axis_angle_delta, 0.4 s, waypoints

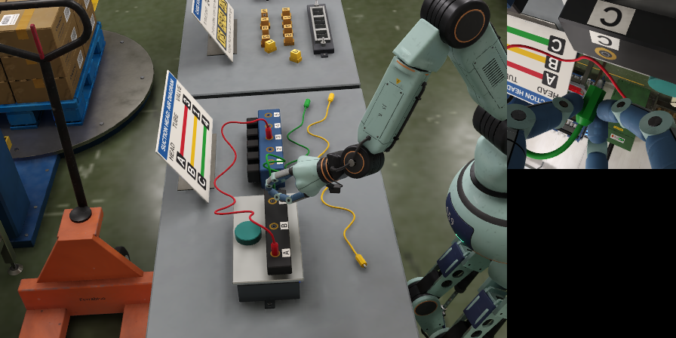R 526 -49 159, 70 -47 -54, 58 81 5, 11, tips 0 -17 148, 7 10 147, -6 10 147. Base. Camera 751 1121 1266, -11 -74 -66, -97 21 -7

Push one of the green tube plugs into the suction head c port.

position: 0.1 0.0 -0.3; gripper: 0.0; thumb: 0.0 2.1 -1.1; index: -0.5 -0.9 -0.4; middle: 0.5 -1.6 -0.6
base: 0.0 0.0 0.0
